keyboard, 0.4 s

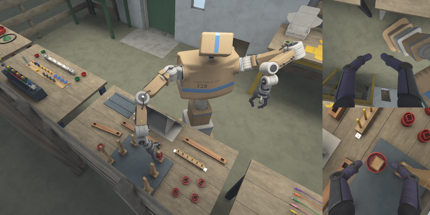R -69 1224 537, 42 91 -4, -6 -1 -100, 68, tips 0 -43 146, 0 42 147. L 608 996 770, 4 100 -2, -91 5 40, 20, tips 0 19 146, 0 -18 147. Base. Camera 2200, -3 79 61, 100 4 0

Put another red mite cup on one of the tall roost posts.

R> d8 r53 s1 k2 e4 l1 z2 index 0 1 0
